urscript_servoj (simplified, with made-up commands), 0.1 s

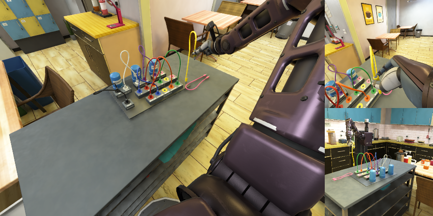R joints -15 141 -36 103 131 14 78, 492 -500 311, 67 32 -67, 43 -91 0, 3, tips 14 29 104, 13 50 105, 6 38 52, -8 36 47, -18 35 43. Torso joints 724. Base. Head -36 49. Camera 114 -47 583, 54 -38 -75, -58 -81 0
servoj([-0.2553, 2.4586, -0.6287, 1.7939, 2.2807, 0.2494, 1.3547])
rq_move(246)
set_thumb([0.014, 0.029, 0.104])
set_index([0.013, 0.050, 0.105])
set_middle([0.006, 0.038, 0.052])
set_ring([-0.008, 0.036, 0.047])
set_little([-0.018, 0.035, 0.043])
set_torso([0.724])
set_base([0.000, 0.000, 0.0000])
set_head([-0.6213, 0.8514])

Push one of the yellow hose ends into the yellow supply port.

servoj([-0.2522, 2.4415, -0.6252, 1.7808, 2.2687, 0.2400, 1.3545])
rq_move(255)
set_thumb([0.013, 0.041, 0.100])
set_index([0.015, 0.037, 0.100])
set_base([-0.004, 0.038, -0.0024])
